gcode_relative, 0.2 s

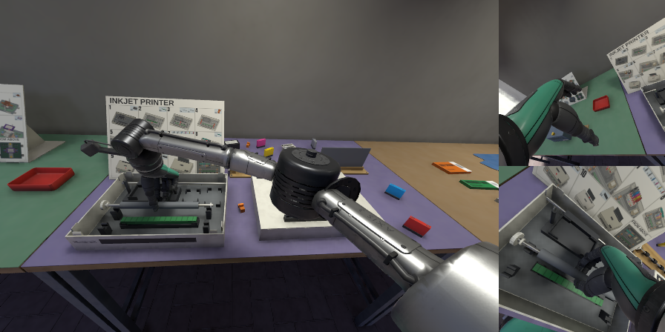R 583 77 59, -32 10 -94, 91 -26 -33, 14, tips 15 33 124, 24 61 126, 6 62 125, -10 43 56, -22 42 51. L 533 395 374, 34 1 -94, -94 -1 -34, 96, tips 15 12 123, 21 -106 124, 4 -106 125, -13 -107 122, -28 -104 102. Base. Camera 170 -30 440, 77 -30 -56, -32 -94 6

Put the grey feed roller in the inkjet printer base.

T1 G91 G1 X0.0 Y0.0 Z-1.1 A0.0 B0.0 C0.0 S0.0
